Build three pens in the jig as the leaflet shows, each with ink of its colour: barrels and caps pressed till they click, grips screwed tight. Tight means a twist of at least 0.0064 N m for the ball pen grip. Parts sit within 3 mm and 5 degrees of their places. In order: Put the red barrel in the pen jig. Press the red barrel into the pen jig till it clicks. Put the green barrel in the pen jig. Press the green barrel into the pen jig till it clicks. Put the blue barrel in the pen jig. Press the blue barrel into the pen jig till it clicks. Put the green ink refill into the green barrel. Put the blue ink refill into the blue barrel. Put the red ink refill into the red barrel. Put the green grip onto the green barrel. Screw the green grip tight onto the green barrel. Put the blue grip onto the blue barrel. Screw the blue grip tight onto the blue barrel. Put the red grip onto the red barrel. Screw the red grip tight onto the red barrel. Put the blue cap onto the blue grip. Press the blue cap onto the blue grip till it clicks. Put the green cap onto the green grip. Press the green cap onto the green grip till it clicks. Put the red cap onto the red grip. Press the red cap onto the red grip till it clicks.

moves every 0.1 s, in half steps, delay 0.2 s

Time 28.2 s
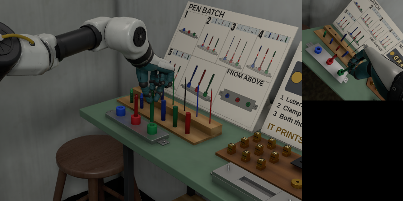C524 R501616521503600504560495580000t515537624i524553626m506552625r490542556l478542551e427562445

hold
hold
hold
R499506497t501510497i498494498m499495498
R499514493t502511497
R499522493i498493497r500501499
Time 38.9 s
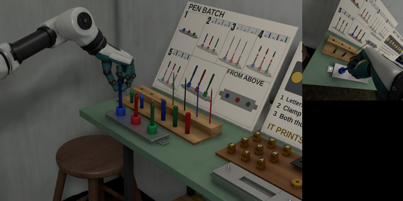C524 R479619547505600502592495540000t516539624i524551626m507556625r490543556l478541552e398581480

hold
hold
hold
R499496502
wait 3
R497506501t499508498i499497499m499493497
R496514503t499509497i499497498m499493496
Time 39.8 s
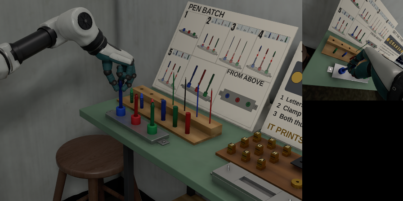C524 R479619548505600502592495540000t516539624i524551626m507556625r490543556l478541552e399581480

R496522500l500501499
R496522498t500511497i499497499m500493497
R496520498
hold
hold
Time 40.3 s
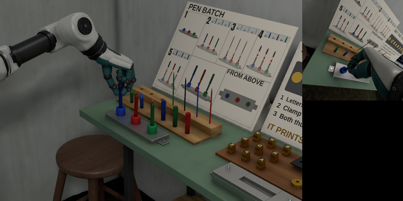C524 R479622548505600502592495540000t515540624i524550625m506555625r490543556l478542551e398581480

R496508498
hold
R496504498t500505498i500498499m500496498
R499498502t500501500i500501500m500499500
R499488502t500498500i500503500m500502500
R499476502t500496500i500505500m500504500
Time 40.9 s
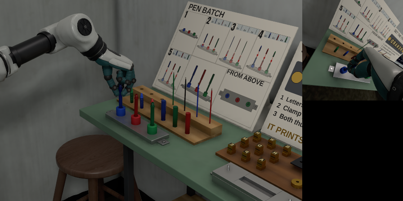C524 R479622548505600502592494540000t515539625i524550625m506555625r490543556l478542551e398581480

R498462499t500491500i501513500m500510500r500499502l500499501
R497452496i499514500m500511500r500500504l501498505
R493456492t500495500i499510500m500507500r500499505l500499503
R487466485i499503500m500499500r500499503l501498506
R486482482i500499500r500497504
